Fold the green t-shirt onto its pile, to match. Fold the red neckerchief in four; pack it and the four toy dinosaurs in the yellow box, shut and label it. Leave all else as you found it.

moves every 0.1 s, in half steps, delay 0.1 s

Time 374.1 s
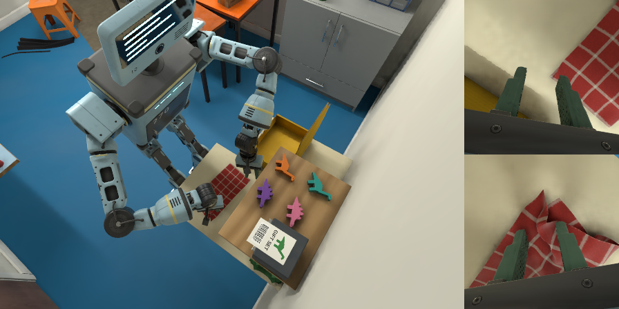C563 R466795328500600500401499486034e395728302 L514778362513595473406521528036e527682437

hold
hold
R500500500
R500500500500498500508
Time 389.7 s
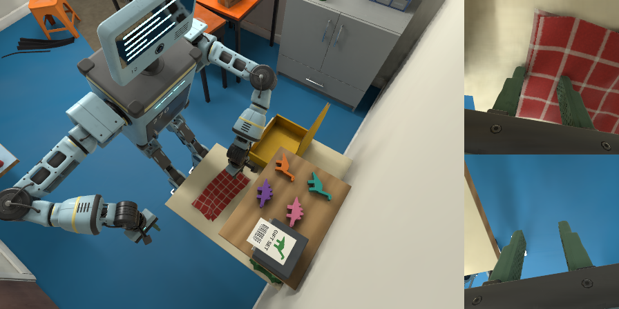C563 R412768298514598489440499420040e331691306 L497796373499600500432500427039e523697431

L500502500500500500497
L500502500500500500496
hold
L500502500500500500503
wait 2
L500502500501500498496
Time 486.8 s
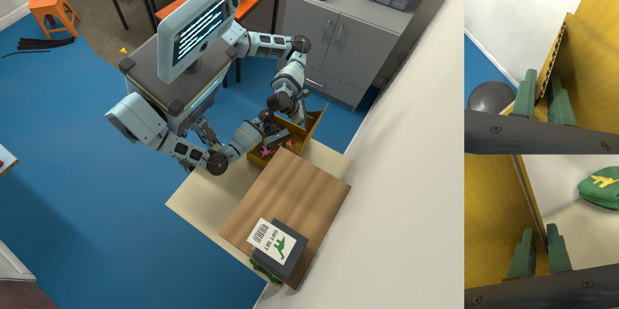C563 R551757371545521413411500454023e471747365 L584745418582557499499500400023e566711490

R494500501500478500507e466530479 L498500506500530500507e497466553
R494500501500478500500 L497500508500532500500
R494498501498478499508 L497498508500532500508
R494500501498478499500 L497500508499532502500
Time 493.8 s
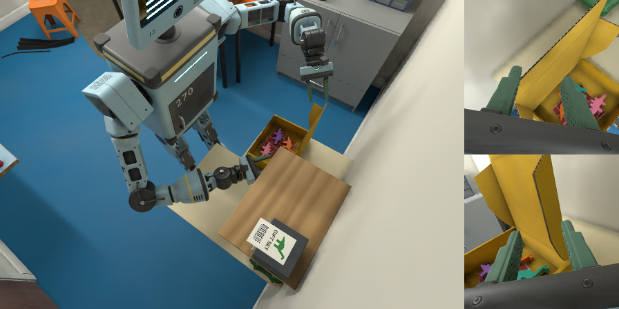C563 R533750366592507539539502408046e408738331 L576706410514573433403523504046e551683520

R511502489501472496500 L496494482507526498500
R513504490501470496500 L496498479508528496500
R517502488501470496500 L497500478510528497500
R520500488502468497500 L497500475510530497497
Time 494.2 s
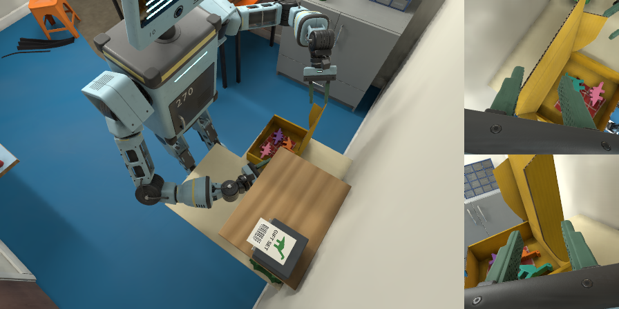C563 R536751364581504558558501419046e415740336 L575705405502577436406523526041e554684512

R521500486502468497500 L495500474510530497500
R522500484502470497500 L496500472507528498500
R522500484502470497500 L498502470507528498500
R521500486501472496500 L499500472507526498500
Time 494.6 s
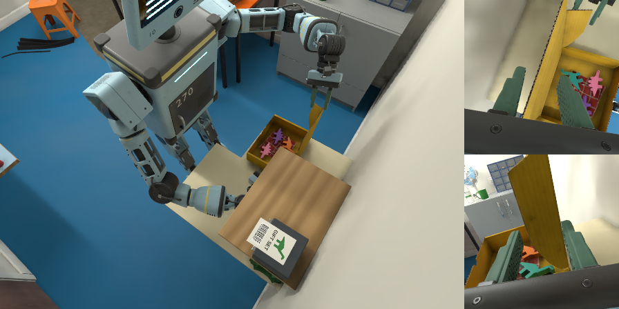C563 R541751360566501575575501434046e431735336 L574705399489581442415522547038e557684501

R517500491500478497500 L498500476507520498500
R511500493500488500500 L498500486504512498503
R502500497500494500500
hold
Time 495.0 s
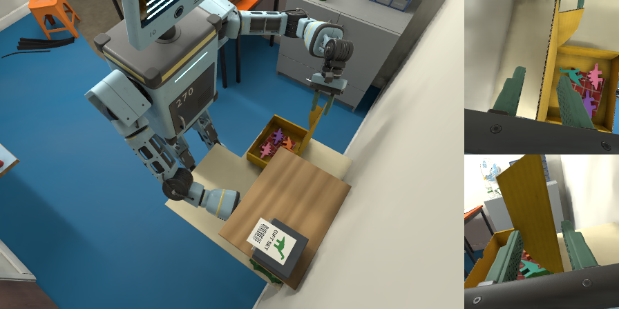C563 R543751358557500582582500443046e442730337 L574705396484583446420521557038e559684495

hold
L501500498500500500503
L501500498500500500495
L500500500
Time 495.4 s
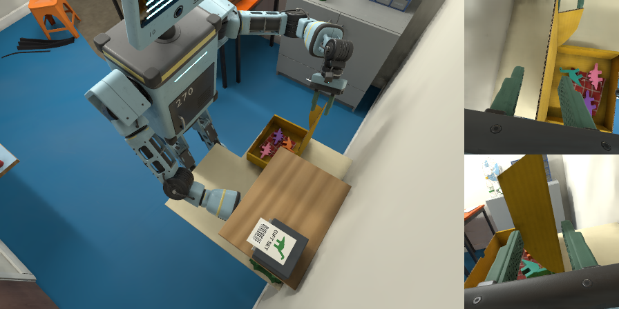C563 R543751358557500582582500443046e442730337 L574705396484583446420521557036e559684494

hold
hold
hold
L500512500503498502500
L500526500504496505494
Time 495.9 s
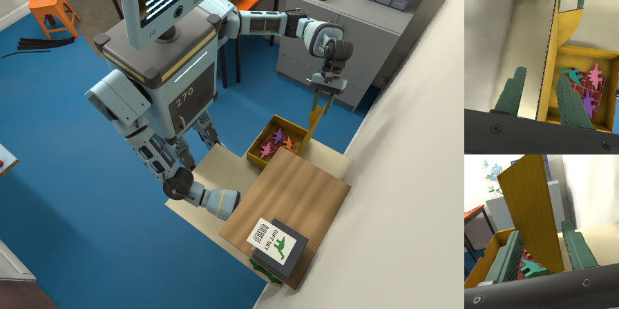C563 R543751358557500582582500443046e442730337 L574706396484583447420521556036e559684494

L500538500505496506500
L502544501505496506489
L500546500504498508500
L500544500504498505492
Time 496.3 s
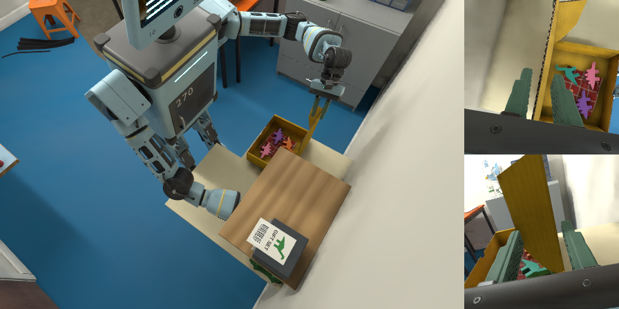C563 R543751358557500582582500443046e442730337 L574717396480584449417513555017e558687494

L500536500502500504500
L499526502502500501494
L496514502495500491500
L494506505488500480500
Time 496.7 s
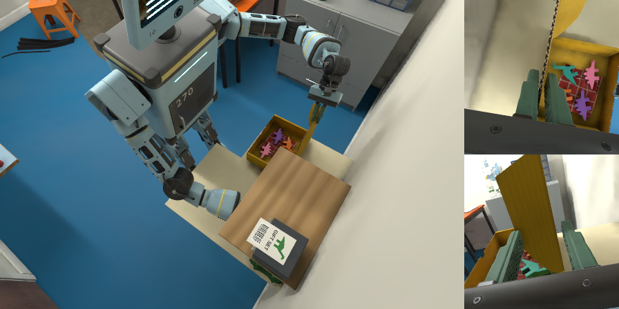C563 R543751358557500582582500443046e442730337 L574721396482584449418515555009e557690495

L492502507483500477500
L492502507483498477500
L494504505484498475500
L494504505484500475500
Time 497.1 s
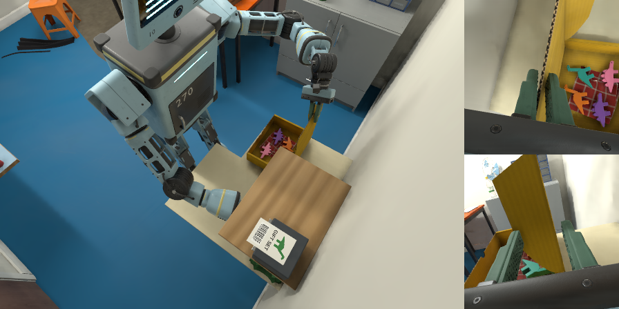C563 R543751358557500582582500443046e442730337 L572721397499578438423539551011e555691505

L494506505483500477500
L495508504483500477500
L495508504484500475500e487502536
L496510502484498475500e487502533
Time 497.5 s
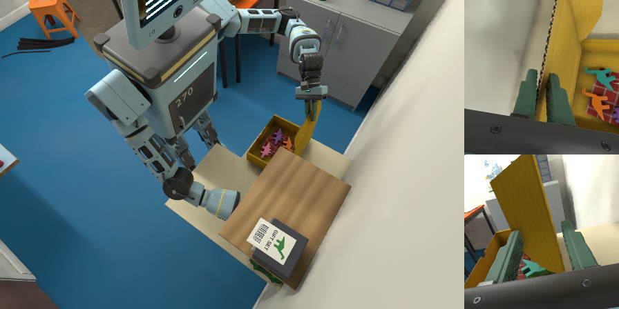C563 R543751358557500582582500443046e442730337 L570722398510570430431556546012e552692513

L499512502482498474500
L499512502484500475500
L499514502483500477500
R503500500 L499514502483500477500
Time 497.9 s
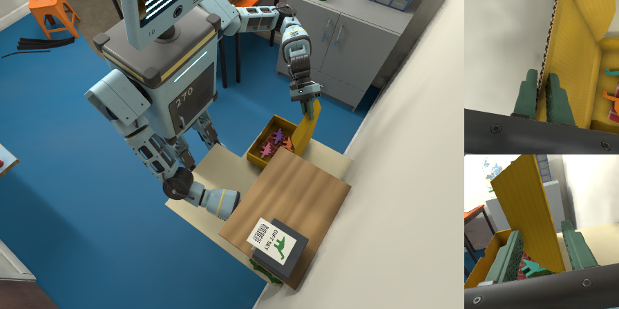C563 R543751358557500582582500443046e442730337 L570722399523557421444574537012e549694519

L499514502483498477500
L500516500484498478500
L500516500484500478500
L500514500483500477500
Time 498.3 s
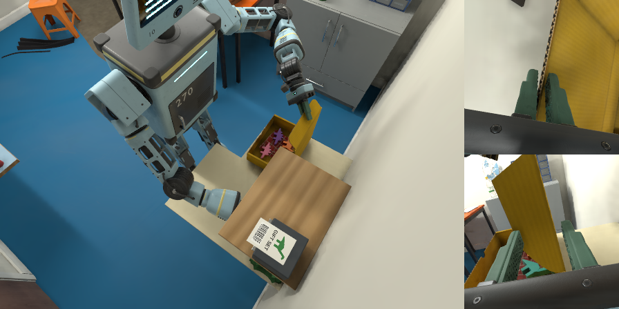C563 R543751358557500582582500443046e442730337 L569724400533540415461588526010e545699523

L500512500484500478500e471548511
L498512499486500482500e461570505
L500510497485500481500e443596499
L502512497484498478500e425612492
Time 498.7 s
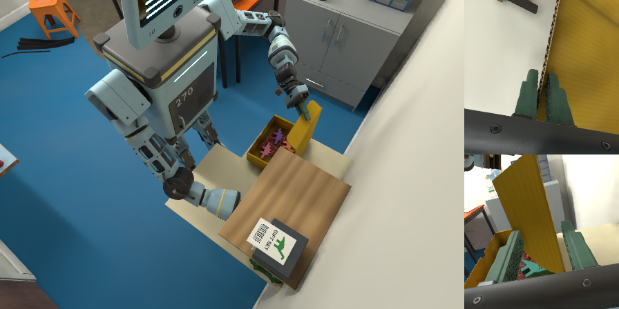C563 R543751358557500582582500443046e442729337 L568725399537527411473595518010e537713525

L506512502483498477500e419606487
L506514502483498477500e418592485
L508516503484496475500e425574482
L508510503484496475500e437558484
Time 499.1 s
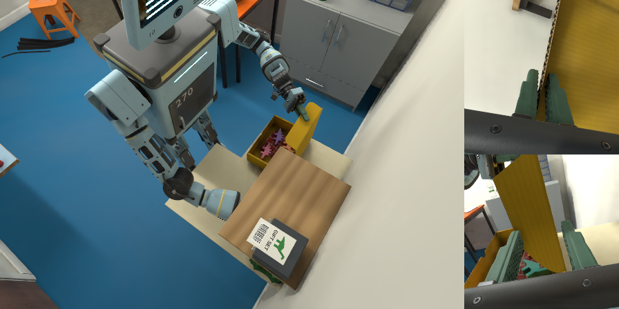C563 R543751358557500582582500443046e442729337 L568726400541507409494600505010e521731522

L506514502483498477500e447546484
L506516502483498477500
L508510503483498477500
L506516502483498477500
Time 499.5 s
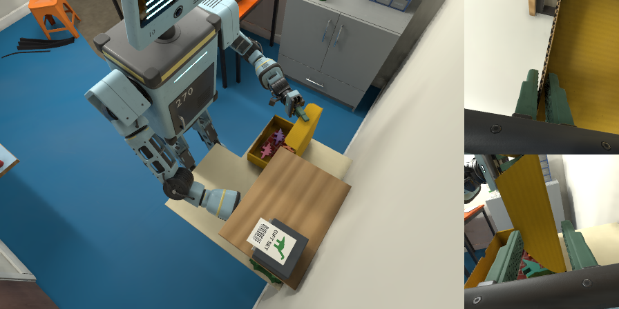C563 R543751358557500582582500443046e442729337 L568728400541491409510599494010e512739519

L507514501483498477500
L506514499483498477500
L506512499483500477500e504506485
L506514499483500477500e514500485
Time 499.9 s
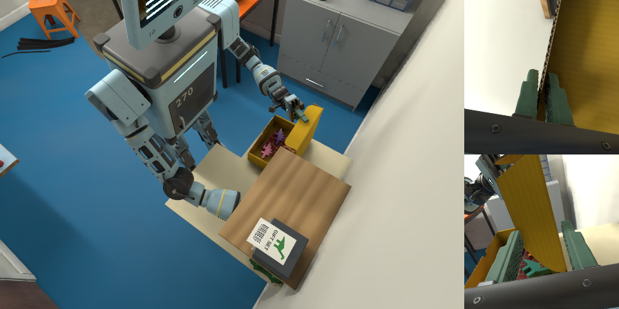C563 R543751358557500582582500443046e442730337 L568730400537472411528594482010e510742515

L507512501483498477500e516500482
L507510501483498477500e519500479
L507512498486498479500e520498478
L507510498489500484500e518498481
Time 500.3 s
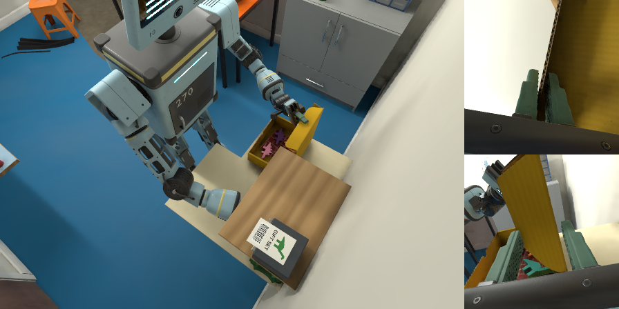C563 R543751358557500582582500443046e442730337 L569731399531455416544585471010e514742511

L506508499493500489500e512498484
Le506500492
hold
hold
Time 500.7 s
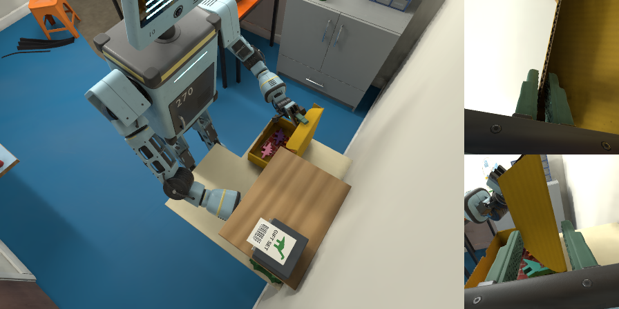C563 R543751358557500582582500443046e442730337 L569732399528451417548582468010e515741509

hold
L503504500504500505504
L502502501507500513505e502492517
L498500503512498520500e502486530
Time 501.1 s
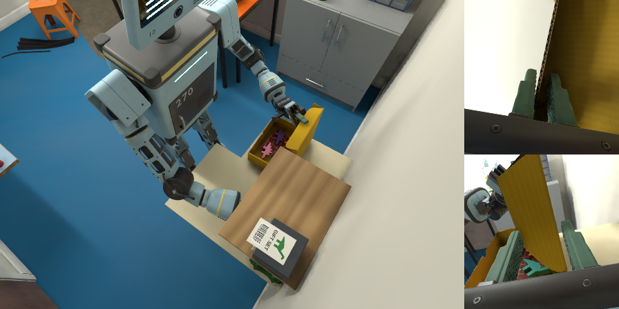C563 R543751358557500582582500443046e442730337 L569731399532456416543586472015e515741511

L496500505516500522504
L492498507516500525500e494486534
L489494507518500526504e487492533
L484492508518502526500e475502526
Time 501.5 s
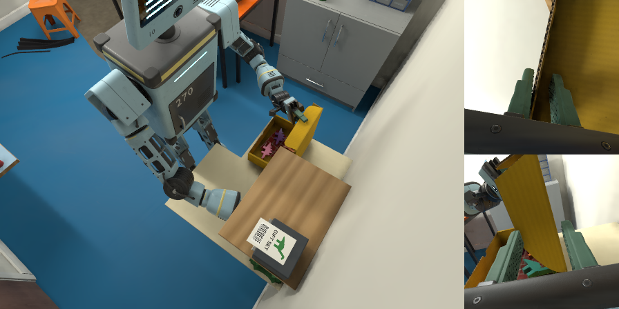C563 R543751358557500582582500443046e442729337 L567730401538472412528594482024e514738519

L483492509518500526504e459514517
L479486511516500525500e446522504
L473484515516502525504e435530495
L467480523518500526500e430532489
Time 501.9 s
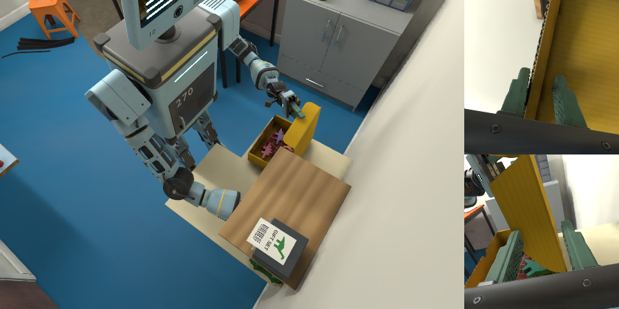C563 R543751358557500582582500443046e442729337 L563728403541491409509599494032e503742520

L462478526519500525504e434528487
L462478526517500523500
L469482524515502527500
L485494519514504528500
